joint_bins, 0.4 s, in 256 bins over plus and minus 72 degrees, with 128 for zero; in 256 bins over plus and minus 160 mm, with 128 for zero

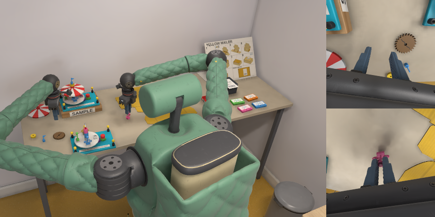R joints 104 45 -110 116 -86 77 44, 690 -157 63, 0 0 -100, 42 -91 0, 11. L joints 86 45 -85 98 88 -93 -61, 819 220 88, -1 0 -100, -91 41 1, 40. Torso joints 534. Camera -625 568 1155, 65 -49 -58, -56 -83 6

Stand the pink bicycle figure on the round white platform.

131 123 132 131 132 127 118 0 130 115 127 93 127 129 106 93 130
